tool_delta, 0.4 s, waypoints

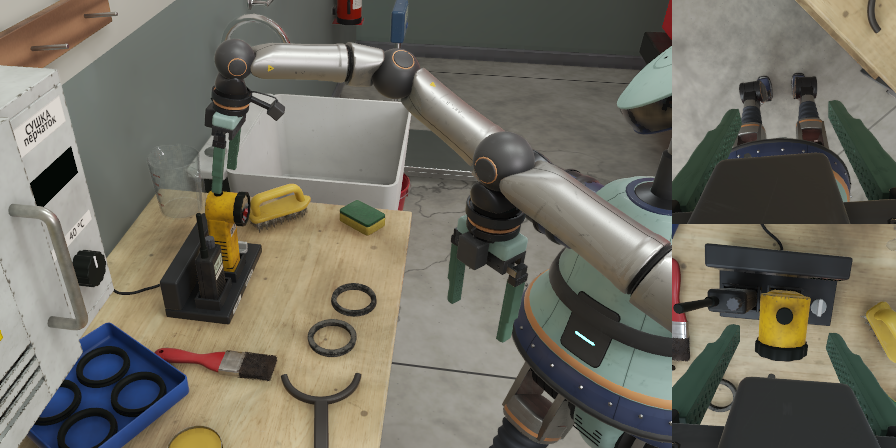R -211 612 1053, -18 98 2, 17 1 98, 80. L 188 585 642, 0 100 0, -58 0 82, 80. Camera 868, 0 57 82, 100 0 0

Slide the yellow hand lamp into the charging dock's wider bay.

R501500491500500500500 L500500500
